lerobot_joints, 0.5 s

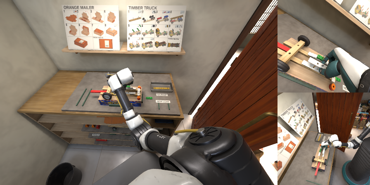R joints 30 -4 94 -21 -88 34, 573 -255 179, 10 8 -99, 80 -60 4, 6, tips 15 31 125, 16 60 126, 7 44 66, -10 41 59, -21 41 53. Torso joints 445. Base. Head -33 46. Camera 60 -46 689, 59 -37 -72, -54 -84 0
{"j1.pos": 30.3, "j2.pos": -3.9, "j3.pos": 94.0, "j4.pos": -21.2, "j5.pos": -87.9, "j6.pos": 33.5, "grip.pos": 6, "thumb_x.pos": 15.2, "thumb_y.pos": 31.1, "thumb_z.pos": 124.7, "index_x.pos": 15.7, "index_y.pos": 59.9, "index_z.pos": 125.7, "middle_x.pos": 6.6, "middle_y.pos": 43.9, "middle_z.pos": 66.5, "ring_x.pos": -9.7, "ring_y.pos": 41.0, "ring_z.pos": 58.8, "little_x.pos": -21.3, "little_y.pos": 41.2, "little_z.pos": 53.0, "t1.pos": 445.0, "forward.pos": 0.0, "left.pos": 0.0, "turn_left.pos": 0.0, "pan.pos": -32.5, "tilt.pos": 45.9}

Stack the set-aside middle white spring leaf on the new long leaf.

{"j1.pos": 27.7, "j2.pos": -3.9, "j3.pos": 91.3, "j4.pos": -21.8, "j5.pos": -83.5, "j6.pos": 35.4, "grip.pos": 0, "thumb_x.pos": 16.0, "thumb_y.pos": 37.6, "thumb_z.pos": 123.2, "index_x.pos": 16.7, "index_y.pos": 53.2, "index_z.pos": 123.7, "middle_x.pos": 6.6, "middle_y.pos": 43.9, "middle_z.pos": 66.3, "ring_x.pos": -9.8, "ring_y.pos": 41.1, "ring_z.pos": 58.7, "little_x.pos": -21.0, "little_y.pos": 41.2, "little_z.pos": 52.9, "t1.pos": 445.0, "forward.pos": 0.0, "left.pos": 0.2, "turn_left.pos": 0.0, "pan.pos": -32.5, "tilt.pos": 45.8}
